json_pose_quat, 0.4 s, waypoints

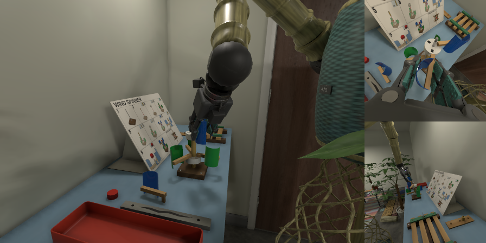R 594 132 193, 27 -57 -77, -91 -41 -1, 34. Base. Camera 565 651 344, 16 -96 -23, -99 -16 0
{"arm": {"position": [0.594, 0.132, 0.193], "rotation": [0.178, 0.789, -0.513, 0.286], "gripper": 0.034}, "base": [0.000, 0.000, 0.000]}

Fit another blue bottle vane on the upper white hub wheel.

{"arm": {"position": [0.604, 0.109, 0.194], "rotation": [0.174, 0.785, -0.518, 0.292], "gripper": 0.031}}
